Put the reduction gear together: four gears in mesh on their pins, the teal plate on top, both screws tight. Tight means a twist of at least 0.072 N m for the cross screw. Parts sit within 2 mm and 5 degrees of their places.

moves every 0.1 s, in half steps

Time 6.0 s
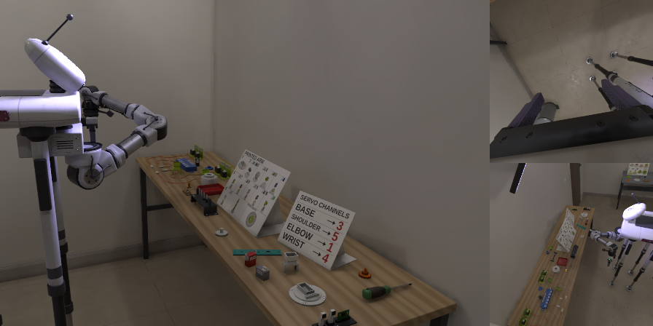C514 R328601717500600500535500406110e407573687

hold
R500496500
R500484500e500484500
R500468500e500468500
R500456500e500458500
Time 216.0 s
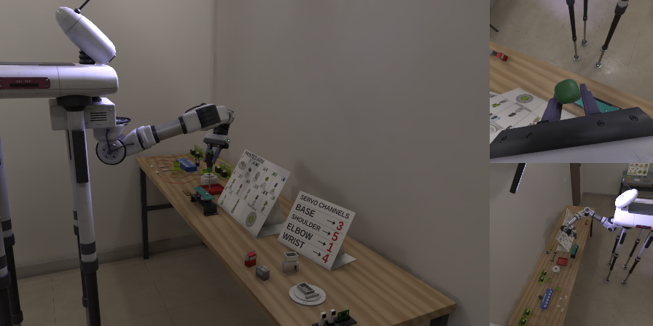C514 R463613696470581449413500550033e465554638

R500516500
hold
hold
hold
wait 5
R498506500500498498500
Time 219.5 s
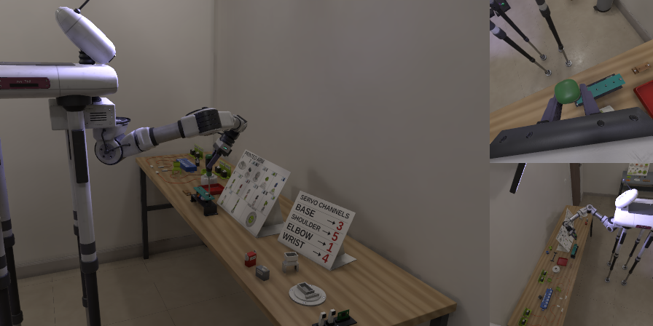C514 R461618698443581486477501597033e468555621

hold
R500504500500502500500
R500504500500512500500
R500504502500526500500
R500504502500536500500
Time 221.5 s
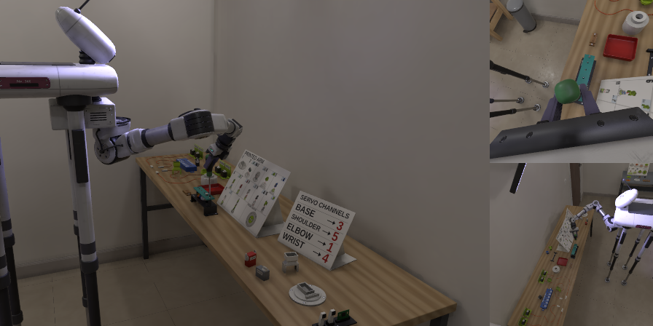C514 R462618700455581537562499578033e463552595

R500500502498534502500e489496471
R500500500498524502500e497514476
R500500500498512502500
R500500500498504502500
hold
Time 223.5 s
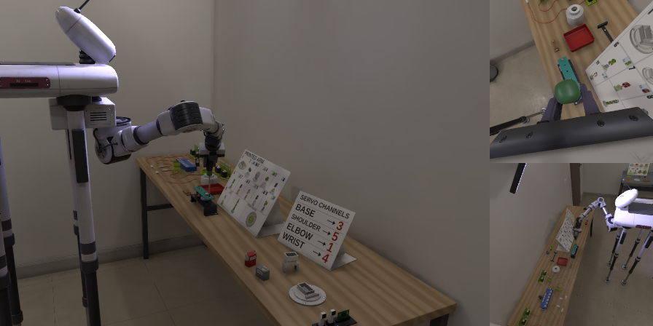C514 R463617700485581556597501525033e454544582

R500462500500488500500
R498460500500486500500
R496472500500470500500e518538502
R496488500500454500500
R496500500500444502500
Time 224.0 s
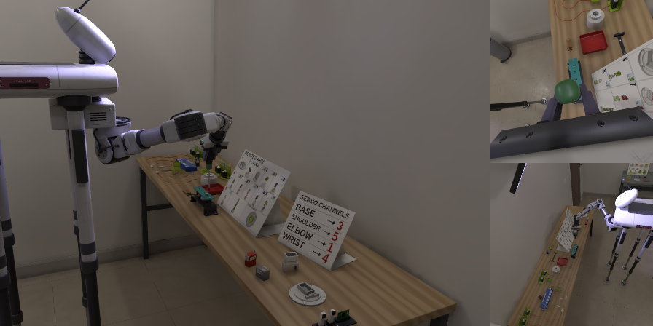C514 R462610700469581549586501552033e458552583

R494502499500438500500
R492500499500436500500
R494500497500436500500
R496500496500436500500
R498500496500436500500
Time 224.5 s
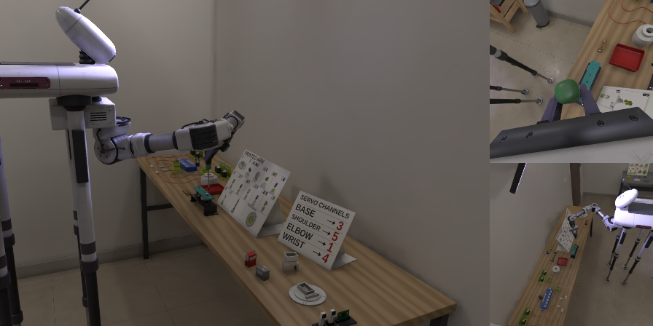C514 R461610699446581523541501591033e466563597

R497500494500436500500
R499502494500436500500
R501502494500436500500
R501500494500436498500
R502500496500436498500e500478568
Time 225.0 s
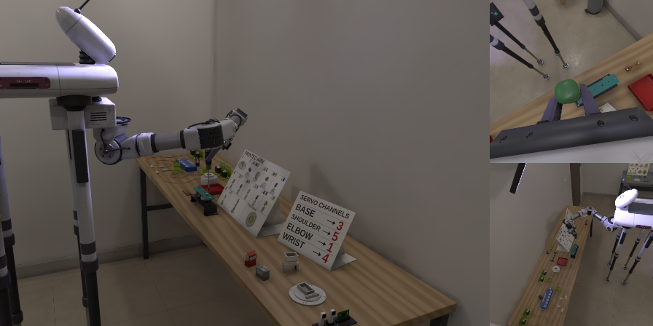C514 R461610698443581488481500598033e470566616

R504500496500438500500e492452565
R505498495500438500500e485444562
R505498495500436500500e485458556
R505500495500440500500
R508502497500446500500e490486537
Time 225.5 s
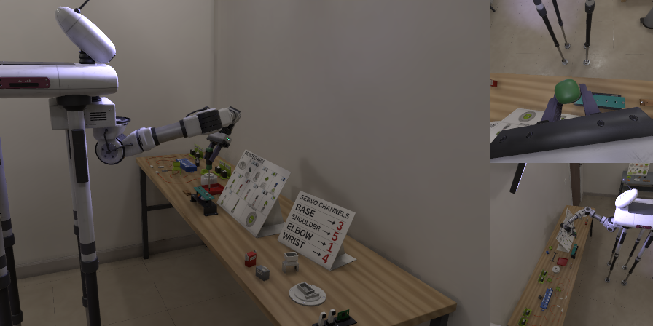C514 R462610696458581459430500571033e467556632

R506510499500462500500e491484527
R502518500500478498500e494490517
R500526500500490500500e499502506
R500526500e502510502
R500516500
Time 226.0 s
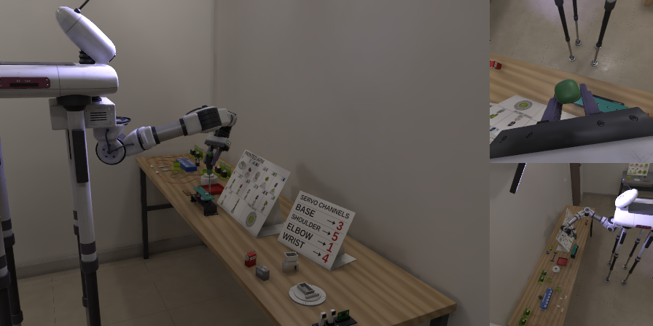C514 R463616696465581453420500560033e466555636

hold
R500500500502500498500
hold
R500498500500500500500
hold
hold
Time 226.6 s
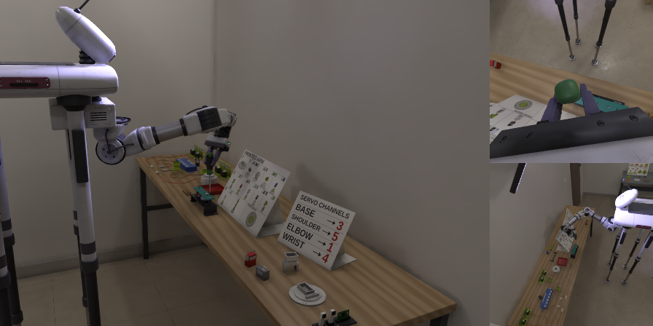C514 R463616696466581453420501560033e466555636

R498506500
R498514498500498502500
R500514498
R500512500
R500510500
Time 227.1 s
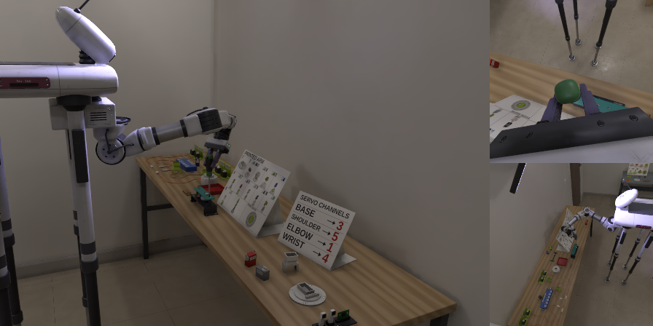C514 R462618696465581453419500559033e467557636

R500514500
hold
hold
R500514500500512500500
R498512500500526500500
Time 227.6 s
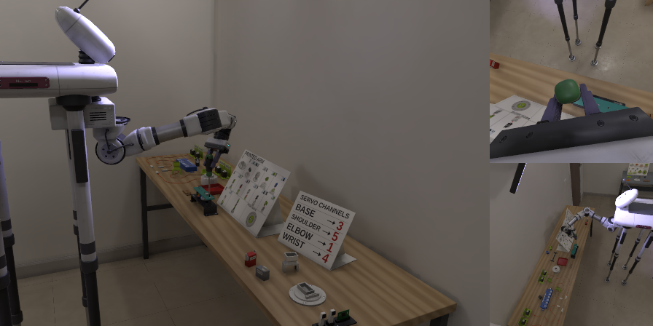C514 R462618696464581453421500562033e467557636

R498512500500536500500
R498512500500540500500
R498510502500544500500
R496510502500544500500
R498508502500544500500
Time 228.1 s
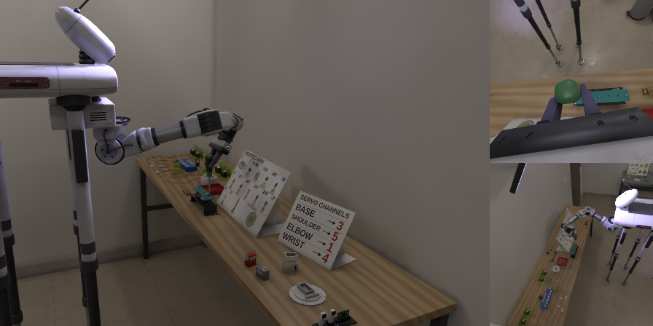C514 R462618697450581470449500586033e468557629

R498508502500542500500
R498506502500542500500
R498506502500542500500
R498502502498534502500
R498500502498524502500
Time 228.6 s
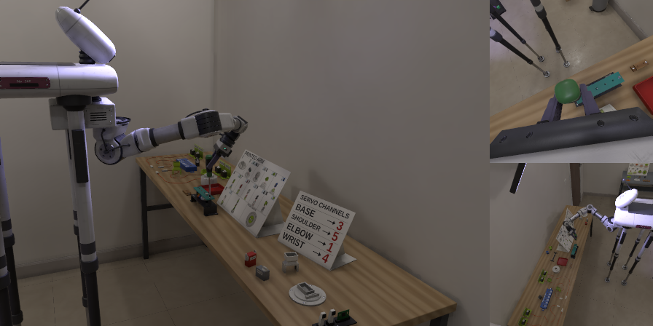C514 R462618698442581491484500599033e468556619

R498500500498514500500
hold
hold
hold
R498500500498512502500
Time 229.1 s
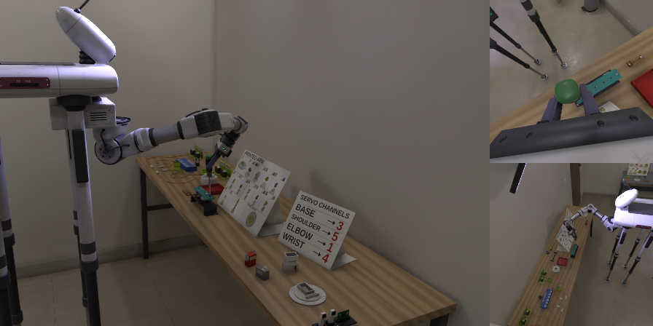C514 R461618698442581494490500599033e468555617

R498500502498526502500
R498500502498536502500
R500500502498542502500
R500500502498544502500
R500500504498544500500e491494457
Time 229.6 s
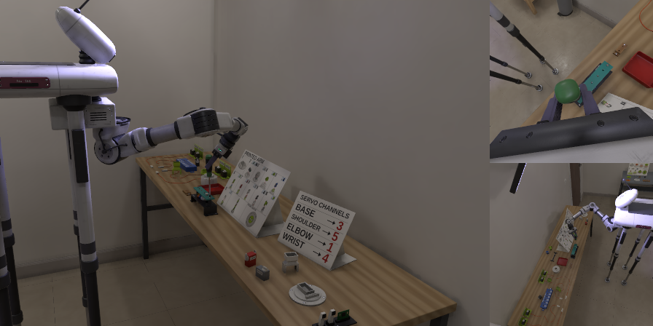C514 R461618699443581513522499598033e466553608

R500500502498536500500e495508460
R500500502498526502500
R500500500498516502500
R500500500
hold
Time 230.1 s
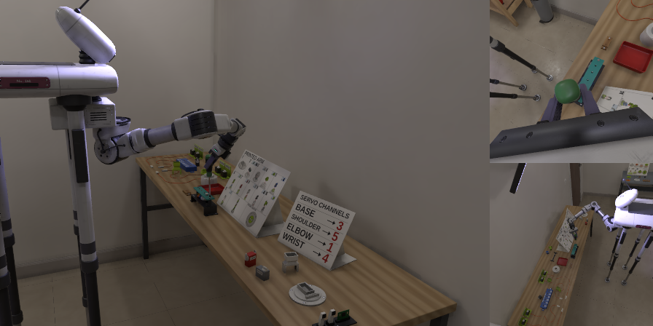C514 R461618699447581524540499592033e465554601

hold
R500490498498498500500
R500480498498492500500
R500462498
R498460500
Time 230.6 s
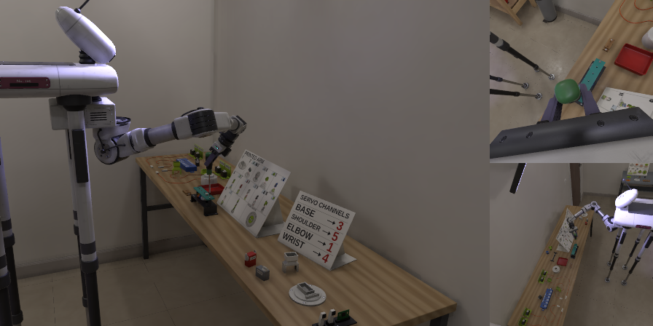C514 R461615699445581521537501593033e465552603

R500478500
R500498500
R500506500
hold
hold
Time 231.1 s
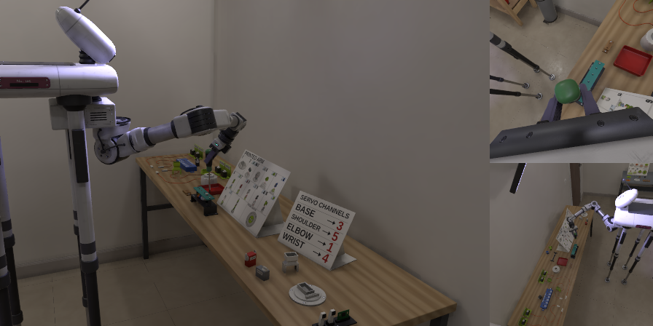C514 R461612699445581521536501593033e464551603

hold
hold
B500498500
B500496500
B501493500
B501491500
